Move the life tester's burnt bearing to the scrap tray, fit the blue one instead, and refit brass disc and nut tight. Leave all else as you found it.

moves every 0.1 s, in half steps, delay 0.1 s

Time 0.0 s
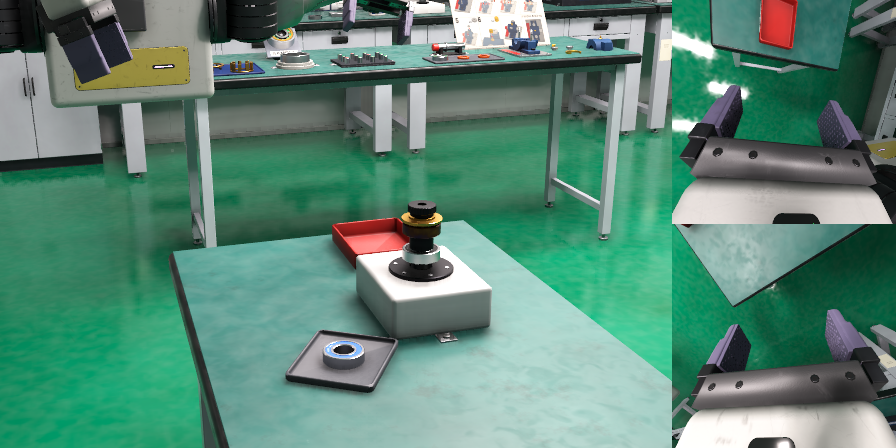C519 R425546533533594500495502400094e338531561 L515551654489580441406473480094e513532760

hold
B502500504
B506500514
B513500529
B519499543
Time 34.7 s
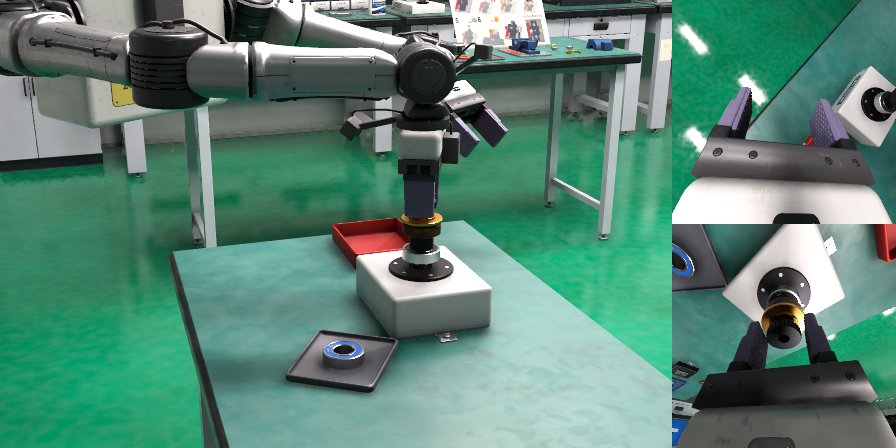C519 R526595534500600500520500598047e444546536 L556587591559561447434500425072e542570696

R500500500500550500500
R500500500500590500500
R500500500500606500500
R500500500500608500500
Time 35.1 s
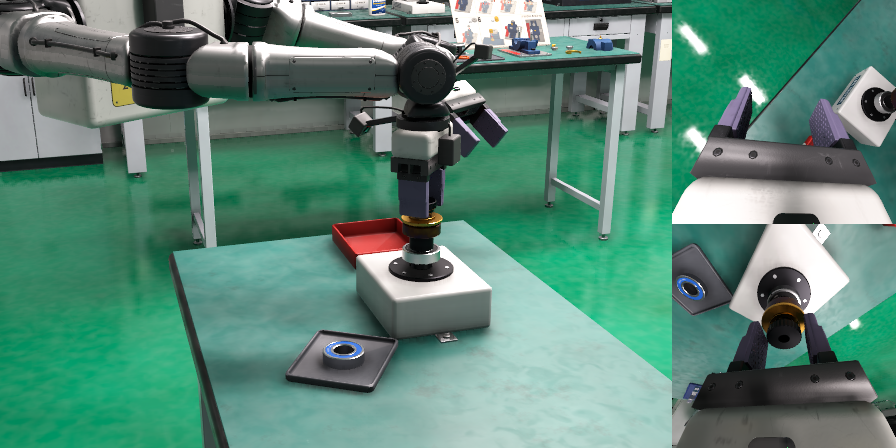C519 R526595534500600500561500579047e444546536 L556587591559561447434500425072e542570696

R500500500500608500500
R500500500500610500500
R500500500500610500500
R500500500502608500500
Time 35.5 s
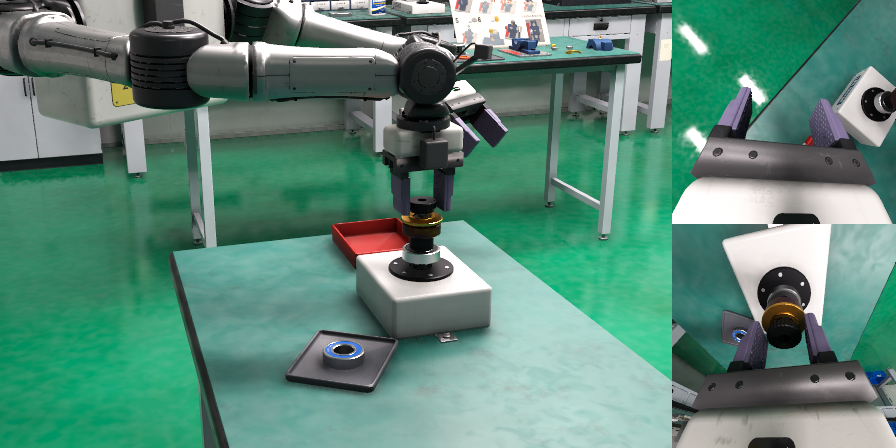C519 R526595534500600500600500509047e444546536 L556587591559561447434500425072e542570696

R500500500502608500500
R498500500500608500500
R498500500500608500500
R500500500500610500500
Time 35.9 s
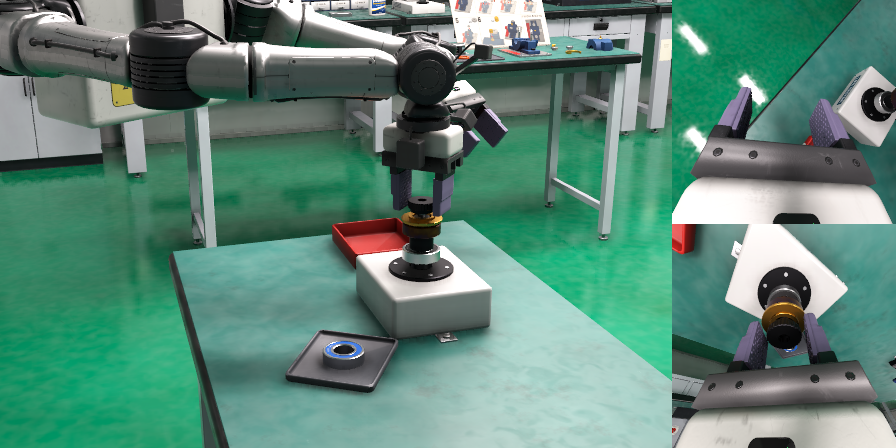C519 R525595534500600500575500434047e444546536 L556587591559561447434500425072e542570696

R500500500500610500500
R500500500500608500500
R500500500500608500500
R500500500500608502500
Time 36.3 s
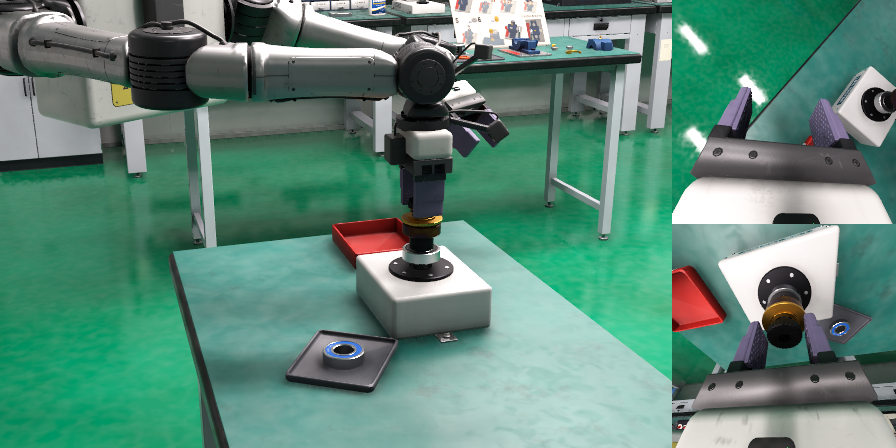C519 R525595534500600500502500400047e443546536 L556587591559561447434500425072e542570696

R500500500500608502500
R500500500500608500500
R500500500500608500500
R500500500500608500500
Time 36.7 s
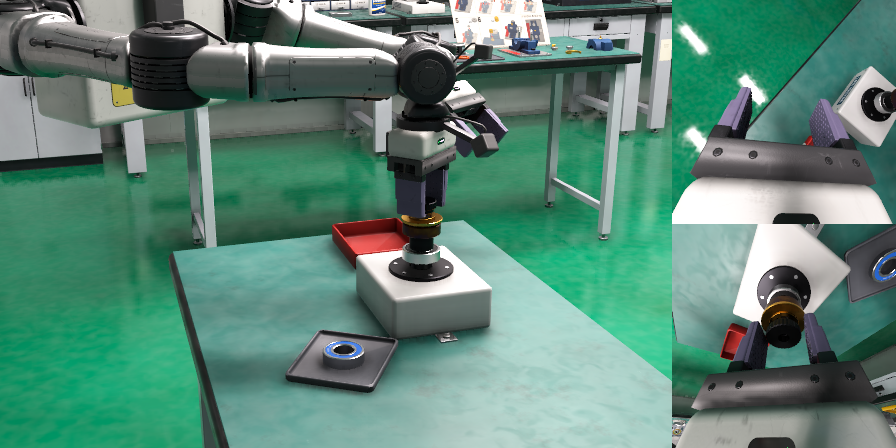C519 R525595534500600500429500430047e444546536 L556587591559561447434500425072e542570696

R500500500500608500500
R500500500500610500500
R500500500500610500500
R500500500500608500500
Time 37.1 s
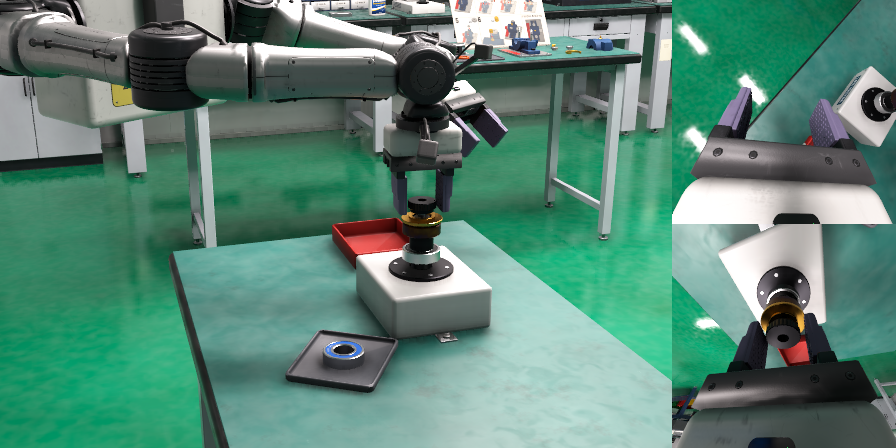C519 R525595534500600500400500505047e444546536 L556587591559561447434500425072e542570696

R500500500500608500500
R500500500500608502500
R500500500500608502500
R500500500500598500500
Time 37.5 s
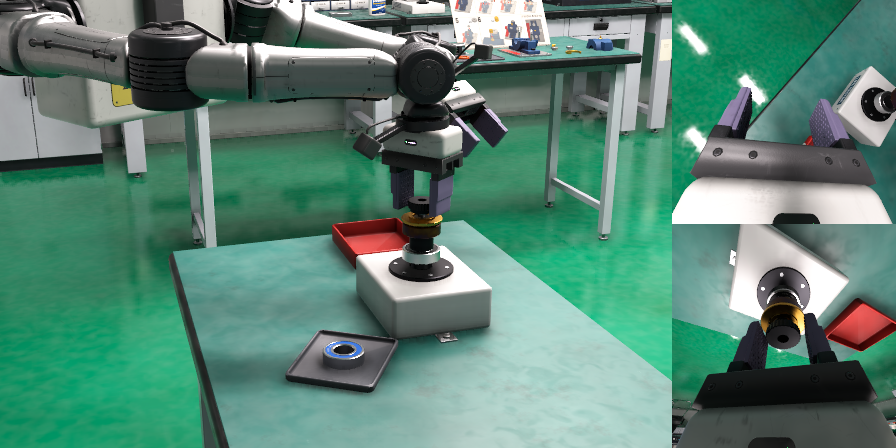C519 R525595534500600500435500576047e444546536 L556587591559561447434500425072e542570696

R500500500500560500500
hold
hold
R500500500500500500483
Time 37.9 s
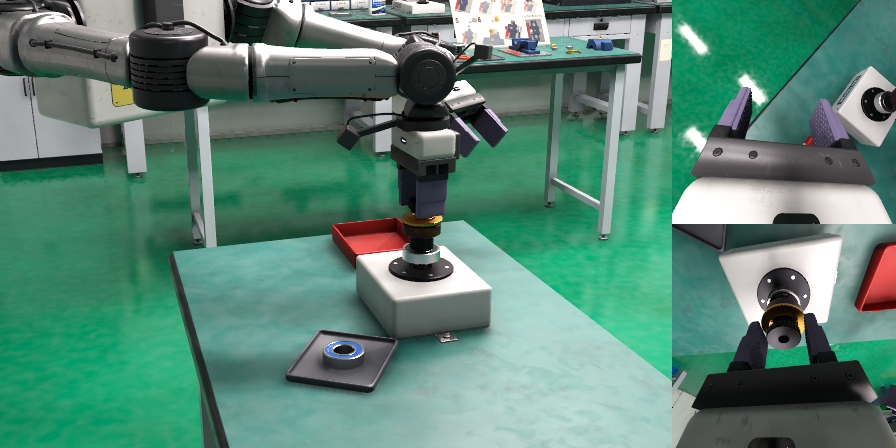C519 R525595534500600500467500594047e444546536 L556587591559561447434500425072e542570696

hold
R500500500
hold
hold
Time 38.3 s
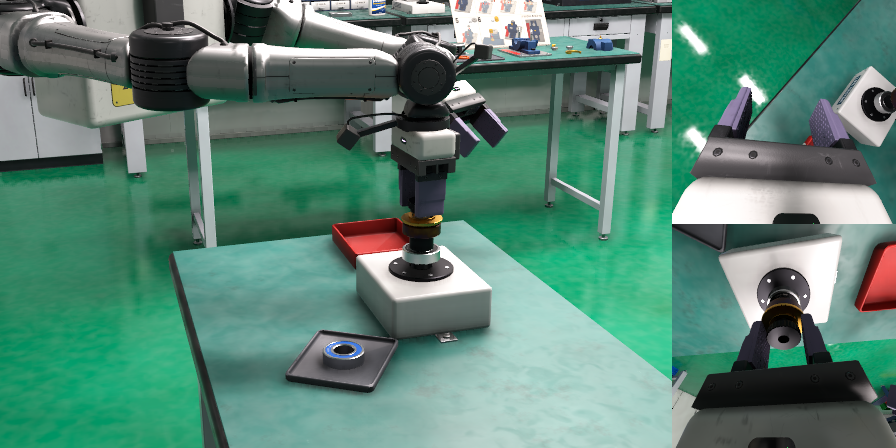C519 R525595534500600500467500595037e444546536 L556587591559561447434500425072e542570696

hold
hold
R500498502500490500500
R500498502500474500490
R500496502500446498500
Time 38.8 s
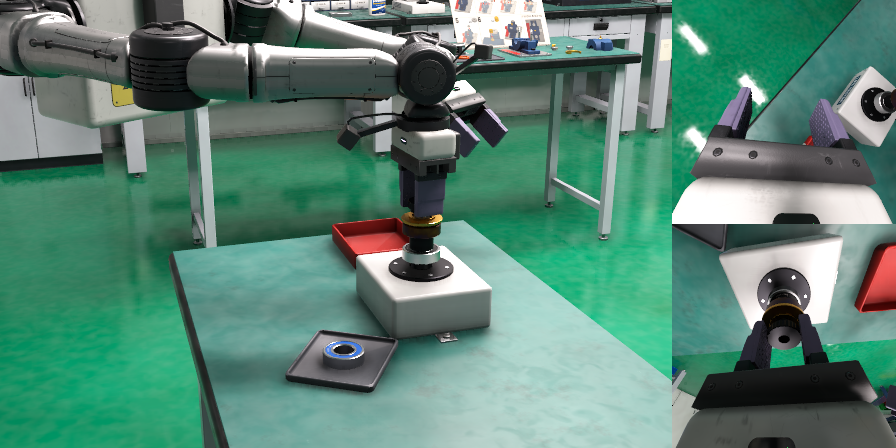C519 R525595534500600500462500593036e444546536 L556587591559561447434500425072e542570696

R500496502500416498500
R500496502500398500500
R500496502500392500500
R500496502500390500500
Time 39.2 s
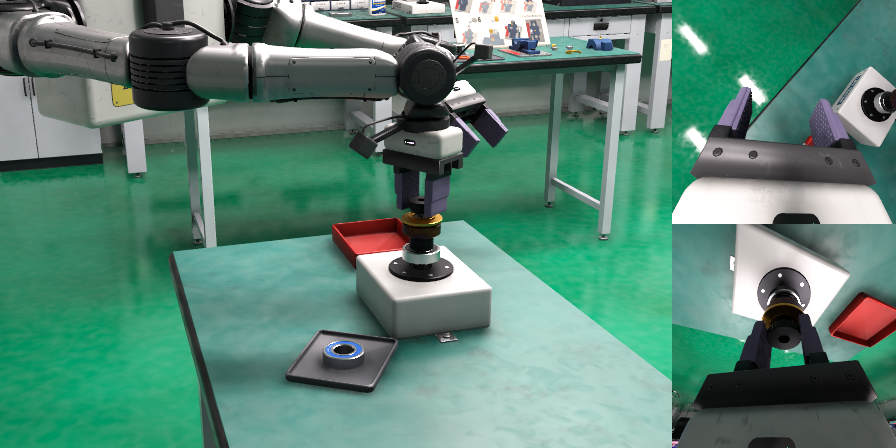C519 R526595533500600500415500552036e444546536 L556587591559561447434500425072e542570696

R500496502500390500500
R498496502500392500500
R498496502500390500500
R498496502500390500500
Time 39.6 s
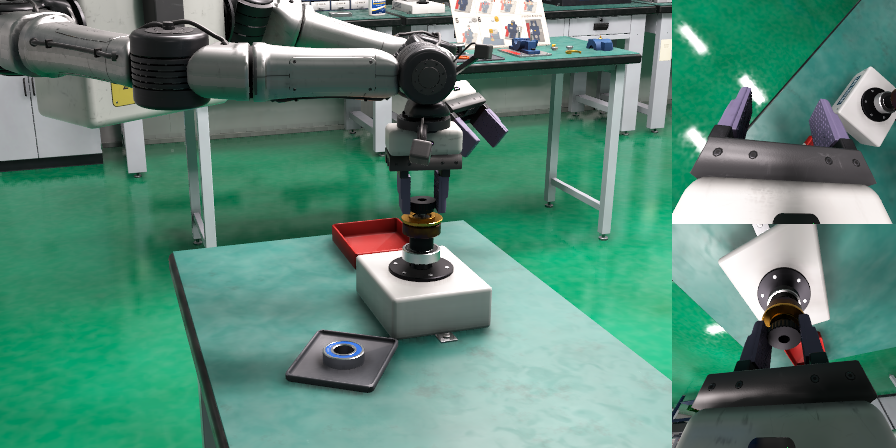C519 R526595533500600500404500474036e444546536 L556587591559561447434500425072e542570696

R498496502500390500500
R498496502500392500500
R498496502500392500500
R498496502500390500500
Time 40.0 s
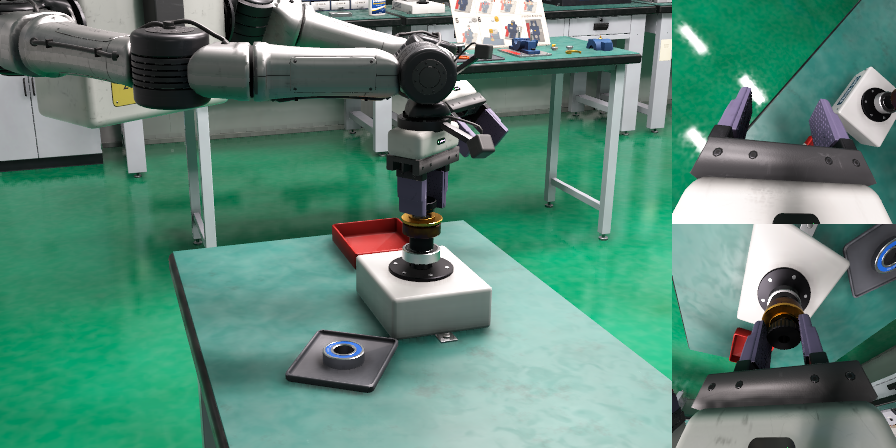C519 R526595534500600500453500412036e444546536 L556587591559561447434500425072e542570696

R496496501500392500500
R496496501500392500500
R496496501500390500500
R498496500500390500500
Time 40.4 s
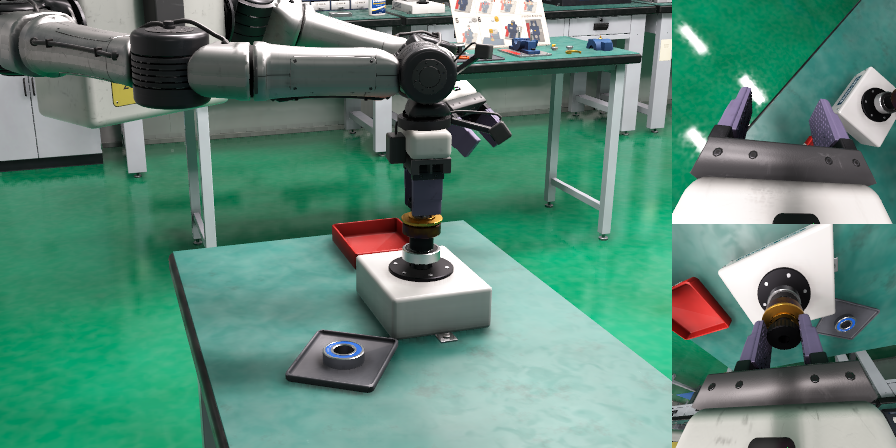C519 R526595534500600500532500405036e444546536 L556587591559561447434500425072e542570696

R498496500500392500500
R498496500500392500500
R498496500500392500500
R498496498500420500500
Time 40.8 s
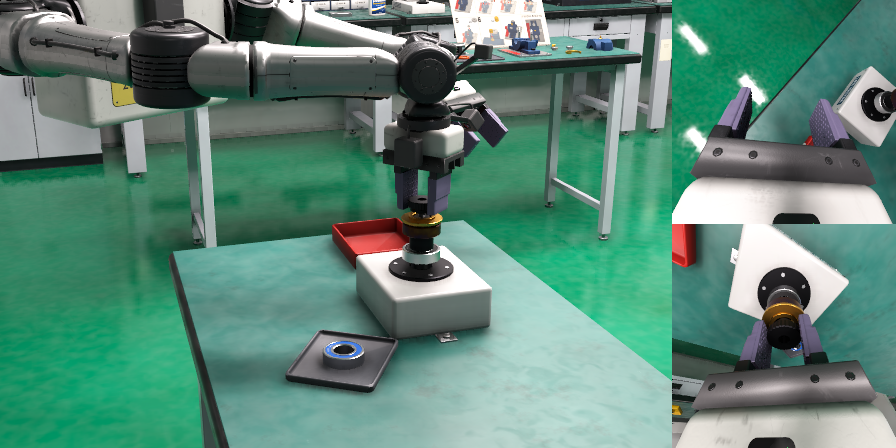C519 R526595534500600500591500458036e444545536 L556587591559561447434500425072e542570696

R498496498500462500500
hold
hold
R500496498500502500500
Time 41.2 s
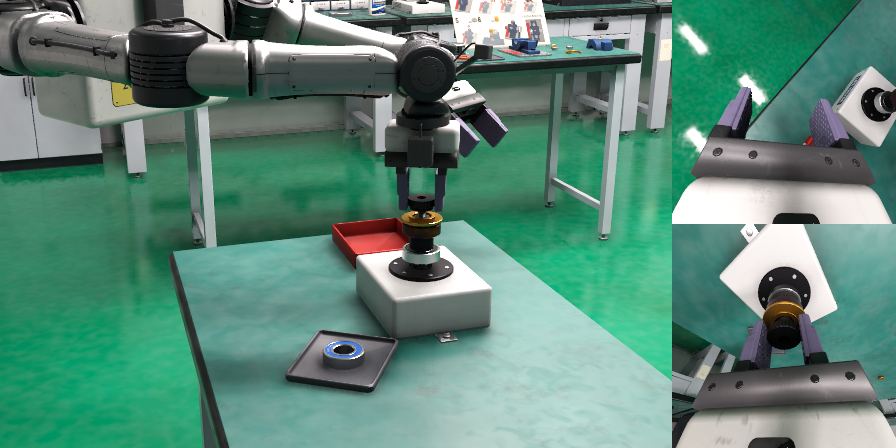C519 R526594534500600500599500484036e444545536 L556587591559561447434500425072e542570696

R498478498500504500500
R492456500500510500500
R473440497500520500500
R446434494500530500500 L497498496
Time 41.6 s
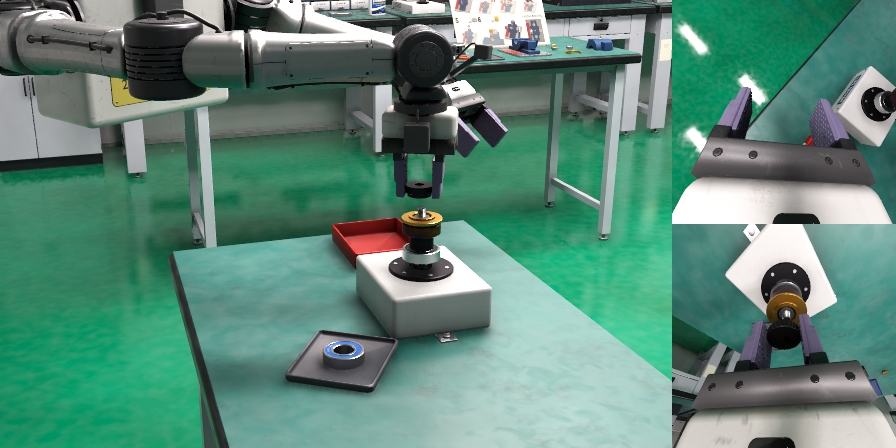C519 R523586534500600500597500476036e441541533 L556587591559561447434500425072e542570696

R418448489500534500500 L485492474500504500500
R400472489500538502500 L470484451500510500500
R394500488502540502500 L454480429500514500500
R394524490502538500500 L443476417498518498500
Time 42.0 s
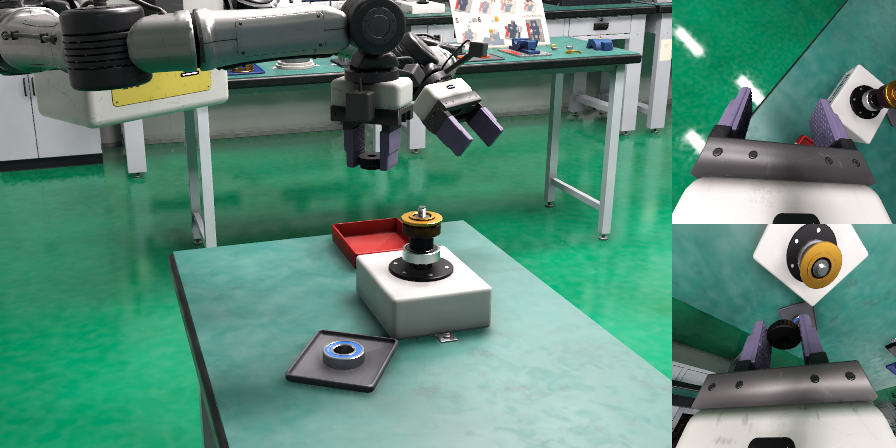C519 R503579531500600500587499450036e422537518 L550584582556561443429500430072e543571686

R402550490500538500500 L438480412498518498500e498500413
R413568492500540502500 L434484411500518500500e496496413
R429584493502538502500 L436488410500518498500
R444594494502538500500 L436494410498520498500
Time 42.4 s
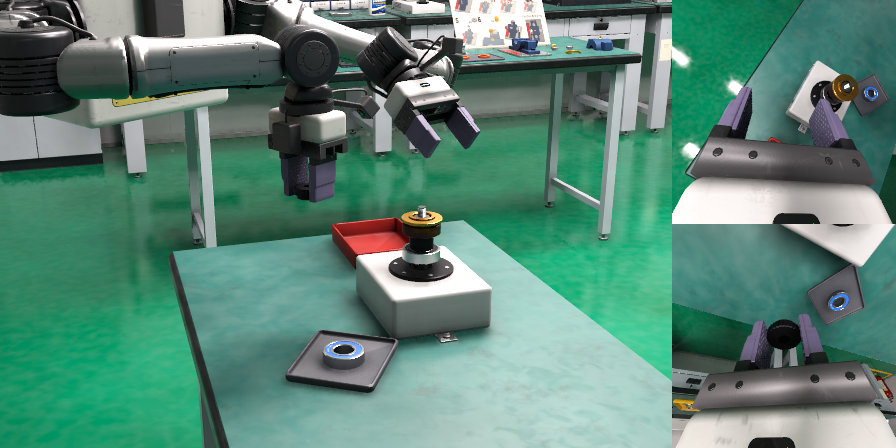C519 R484593529500600500569500428036e405545509 L537580562548560436420500440072e541571667

R456602496500538500500 L438504408498520498500
R467604498500538500500 L446516409498518498500
R479604498500536500500 L463534415496518499500
R487600498500536500500 L479548425496516499500e475516454
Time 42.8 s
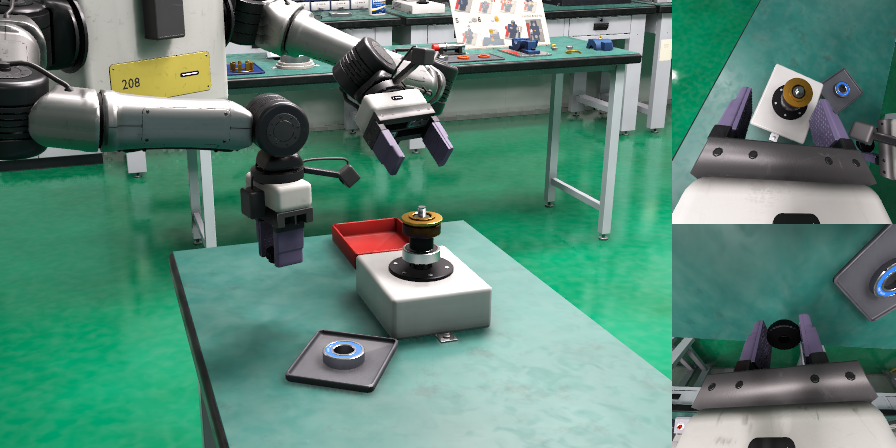C519 R477616528500600500546500411036e399556508 L525584542539558428412500452072e535574650

R494582499500528500500 L499554443498510498500
R498558500500518500500 L511552461
R500538500 L515546473
R500526500 L511534482
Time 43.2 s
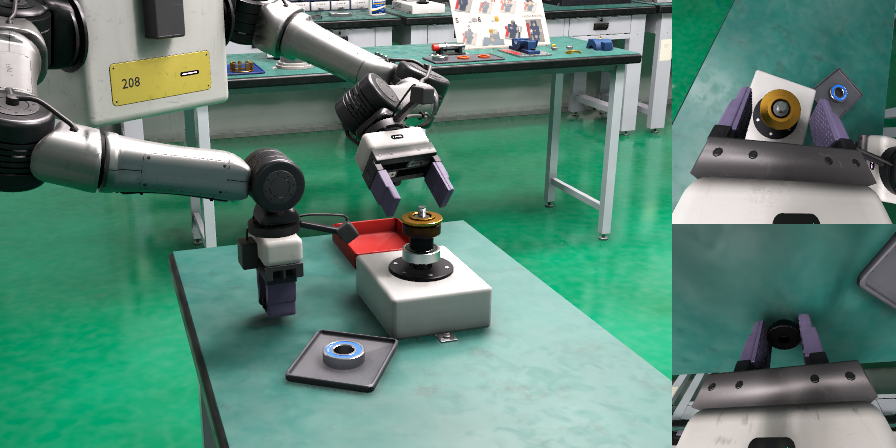C519 R476630528500600500532500405036e399564510 L526595532536557426410500456072e531578644

R500514500 L508518490
hold
hold
hold
hold
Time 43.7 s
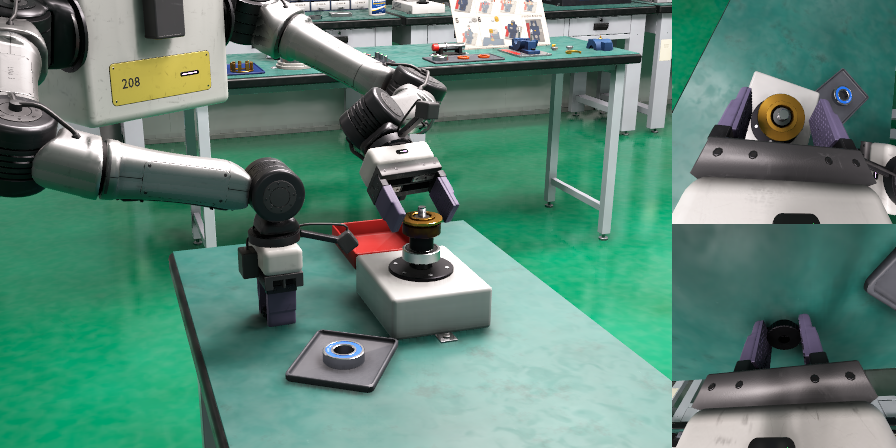C519 R476631528500600500532500405036e399565510 L527597531536557426410500456072e530579644

R500500500
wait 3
R500500500500500500532 L500500500500502500460
L500500500500502500460
L500500500500500500460
hold
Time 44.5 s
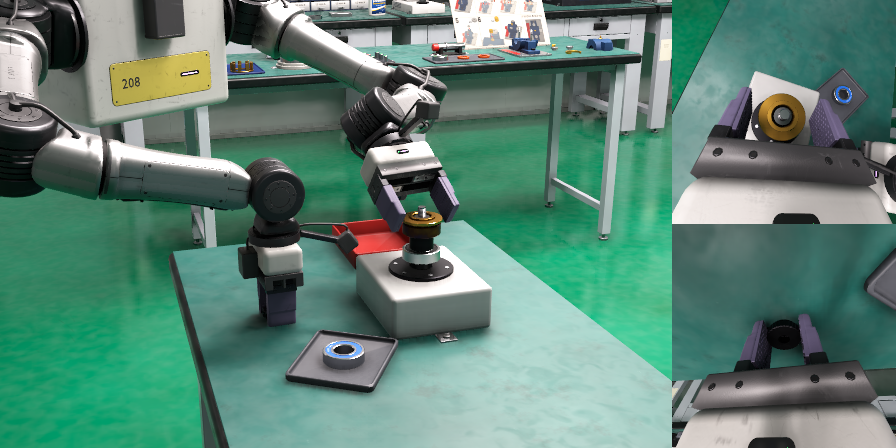C519 R476631528500600500532500405036e399565510 L527597531535557426410500457071e531579644

L500500500500500500460
L500500500500500500460
L500500500500500500490
L500500500500500500490
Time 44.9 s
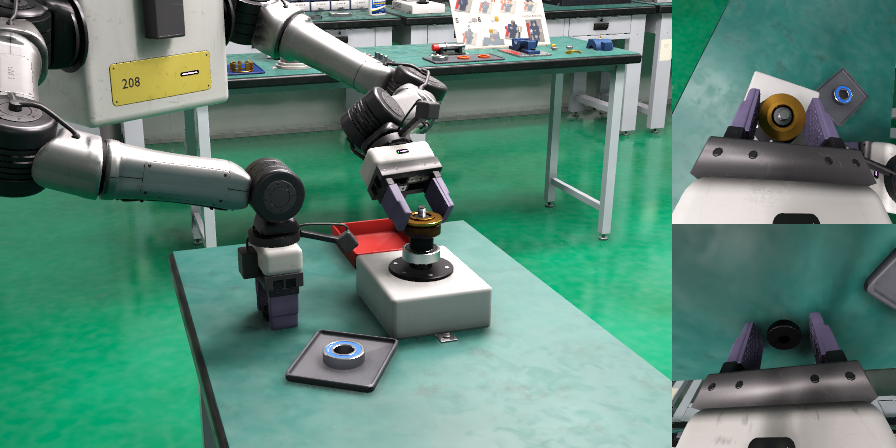C519 R476632528500600500532500405067e399565510 L527597531536557426410500457055e531579644

R500498500 L500498500500500500490
R502480500500502498500 L500484500
R504458499497504494500 L500464500
R510440500495512487500 L506452509500496500500
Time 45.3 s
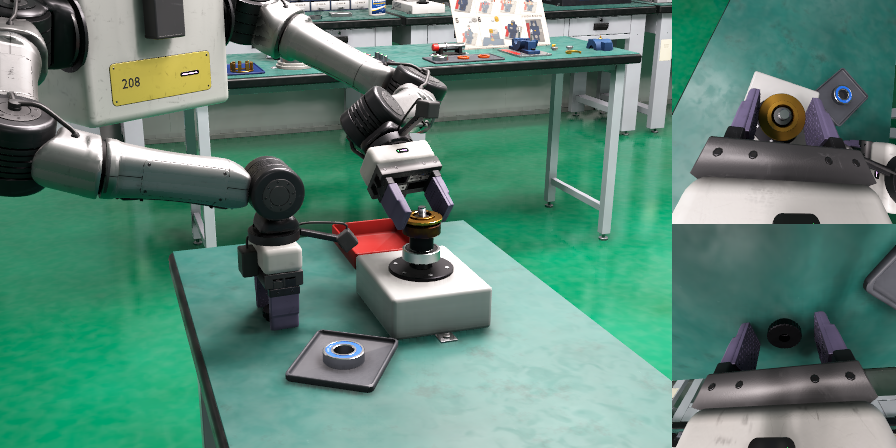C519 R476629528501600500531500405068e398563509 L527595531536557426410500457055e531577644

R521430504494520479500 L510452522500494502500
R532430506493522475500 L524460550502490502500
R541434511493522473500 L540470580502484502500
R547436511493524473500 L551480598502482502500e533488577
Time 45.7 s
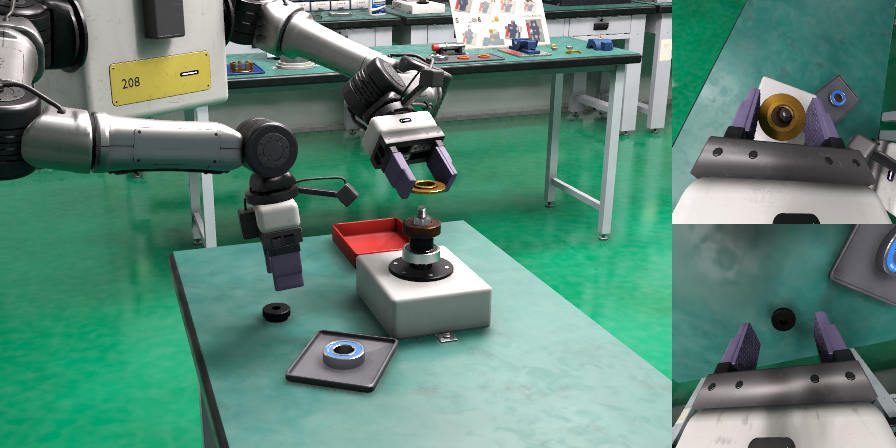C519 R481614529516598494516491402068e396558508 L530585539540558429413500451055e536574651

R551438513495524473500 L552490602502482502500e531488586
R553442512497522472500 L552496602502482502500
R555442510496522470500 L550502602502482502500
R557446511498522470500 L550506602502482502500
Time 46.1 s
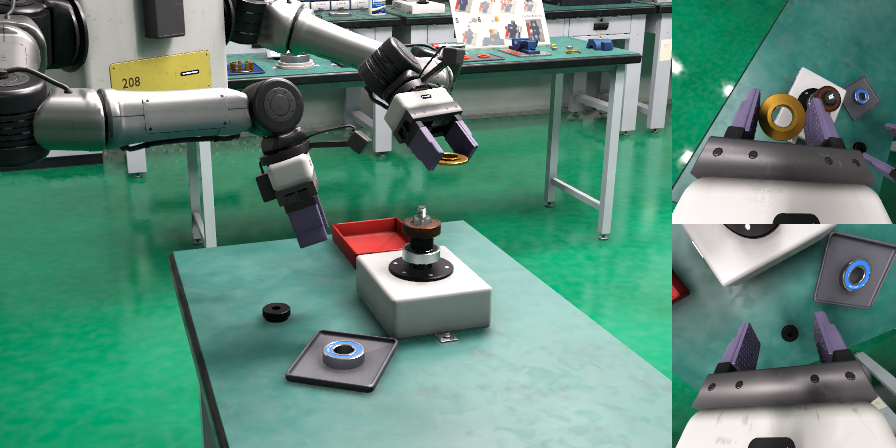C519 R492600532535592485496486401068e401555508 L542583561548559435420499440055e541572671

R561448513500520469500 L550508602502480502500
R565452512500520469500 L550510600502482500500e505488591
R567458512500520469500 L544512593502484500500e502484587
R571468509502520469500 L534512573502486500500
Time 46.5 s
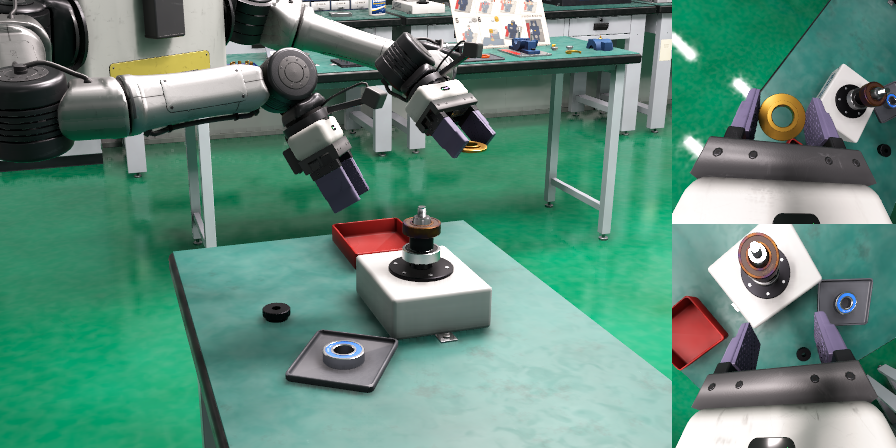C519 R506589534553582478477489403068e408555511 L552585583556560443429500429055e542570691

R573480506504518469500e538512519 L524508548500490500500
R567506497503516471500 L513504524
R555530491501512475500
R543546490501506485500
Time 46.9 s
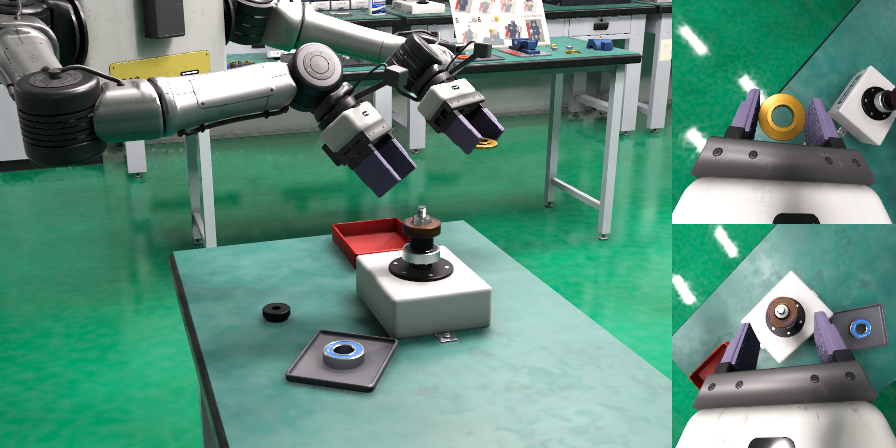C519 R521588535566570472463498407068e416560516 L556586592559560447433500425055e542569697

R530550488501502494500 L500500500
R522546488 L500500500
R517536493
R511520496
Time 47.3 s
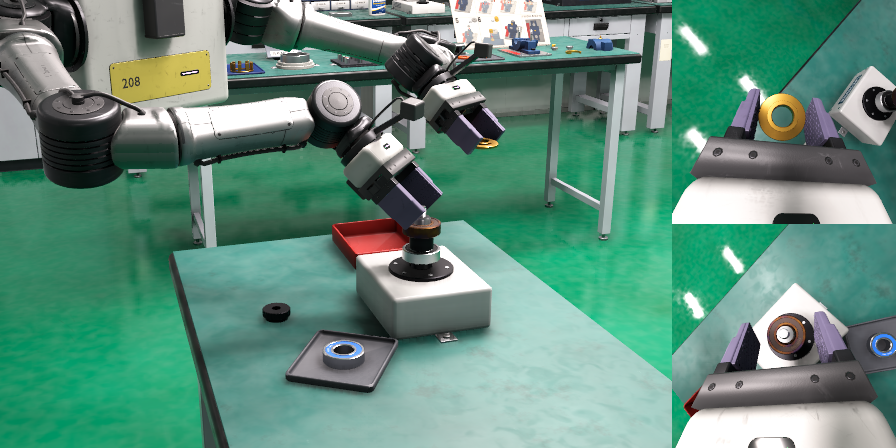C519 R528597533569567472462501408068e419566519 L556586593559560447433500425055e542569697

R504508497
R500502500
hold
R500500500500500500460
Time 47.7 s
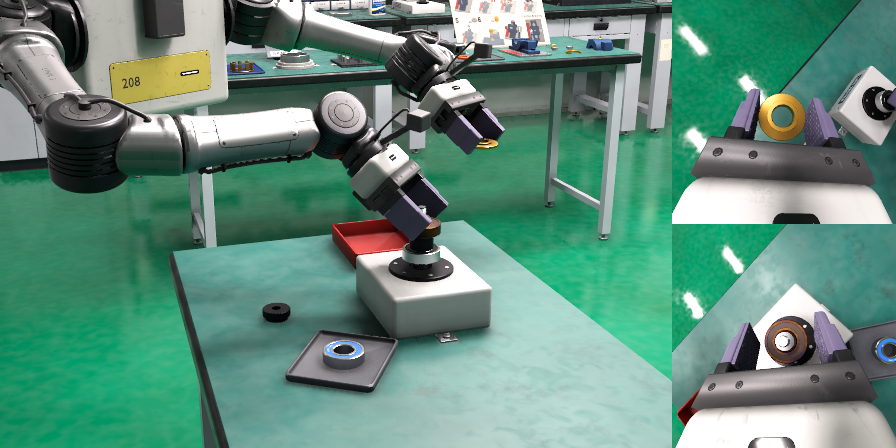C519 R529599532569567472462500408068e419567519 L556586592559560447433500425055e542569697

R500500500500500500460
R500500500500500500460
hold
R500500500500500500460
R500500500500500500460
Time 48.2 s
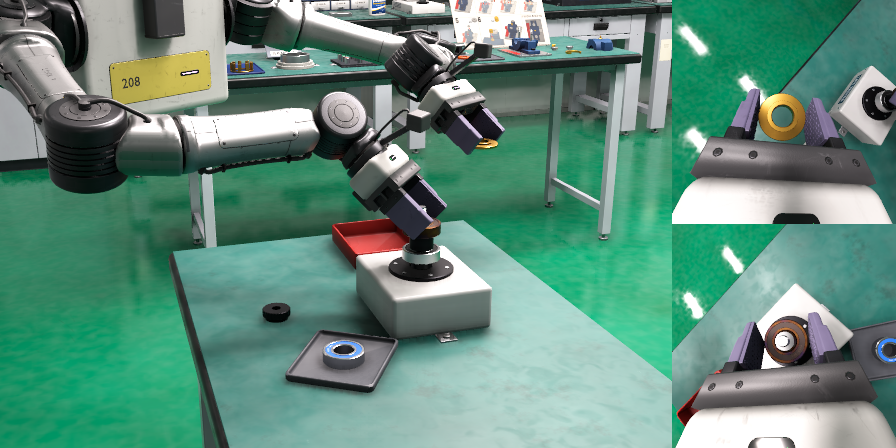C519 R529599532569567472462500408052e419567519 L556586592559560447433500425055e542569697

R500500500500500500490
R500490500500500500490
R500480500500500500490
R500468500
R500460500
